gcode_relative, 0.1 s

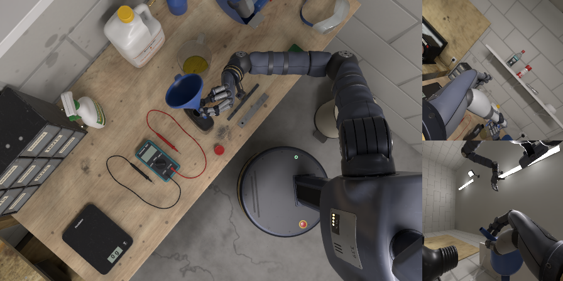R 441 -359 311, 91 39 16, -39 64 66, 14, tips 15 31 125, 24 59 125, 6 60 125, -10 42 57, -22 41 52. L 359 52 689, 6 -99 -8, -100 -6 -7, 96, tips 15 12 123, 21 -106 124, 4 -106 125, -13 -107 122, -28 -104 102. Camera 436 -205 1198, -2 -7 -100, -100 8 1

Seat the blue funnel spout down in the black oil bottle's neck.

T1 G91 G1 X0.8 Y-1.7 Z-2.9 A-3.1 B-2.0 C-1.6 S0.0
